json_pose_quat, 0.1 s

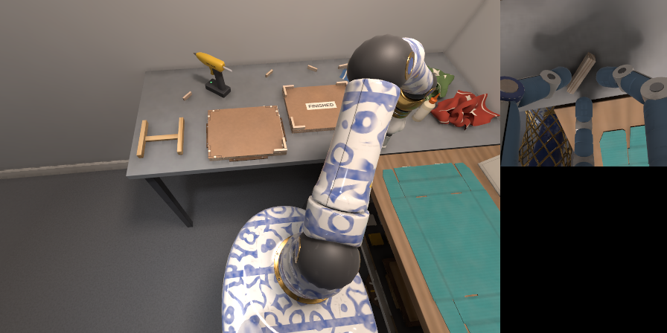R 450 -345 31, 1 1 -100, -68 -73 -1, 28, tips 0 -22 146, 19 11 146, -19 11 146. Base. Head -6 60. Camera 6 144 702, 49 -5 -87, -10 -100 0
{"arm": {"position": [0.450, -0.345, 0.031], "rotation": [0.004, -0.931, 0.364, -0.001], "gripper": 0.028, "thumb": [0.000, -0.022, 0.146], "index": [0.019, 0.011, 0.146], "middle": [-0.019, 0.011, 0.146]}, "base": [0.000, 0.000, 0.000], "head": [-0.099, 1.052]}

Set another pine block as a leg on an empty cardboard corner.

{"arm": {"position": [0.451, -0.346, 0.017], "rotation": [0.004, -0.931, 0.365, -0.003]}}
